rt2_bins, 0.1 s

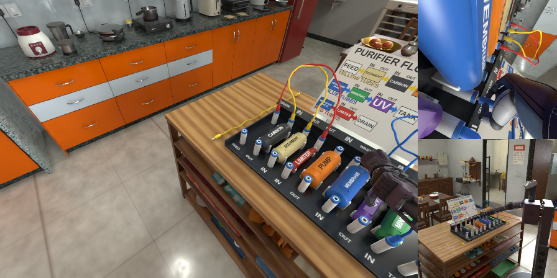R 690 -351 102, 57 -67 -46, 77 64 2, 3, tips 14 28 91, 15 50 92, 5 38 53, -8 36 47, -18 35 43. Base. Head 22 46. Camera 126 27 617, 65 26 -72, 37 -93 0

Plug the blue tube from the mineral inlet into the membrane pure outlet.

0 128 127 126 128 128 128 255 128 128 128 128 128 128 128 128 128 128 128 128 128 128 128 128 128 128 128 128
